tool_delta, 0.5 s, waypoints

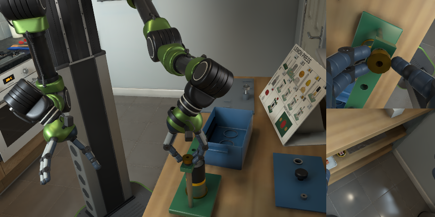R -287 494 621, 29 71 -64, -68 -32 -66, 126, tips 0 -75 146, 12 74 147, -12 74 147. L 17 502 652, 0 100 -1, -100 0 2, 25, tips 0 21 144, 12 -21 146, -12 -20 145. Base. Camera 707, -4 47 88, 100 9 0

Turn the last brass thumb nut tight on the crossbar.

R500500500i500500500m500500500 L500499501502500366502t500502501i500499500m500498501 B500500500
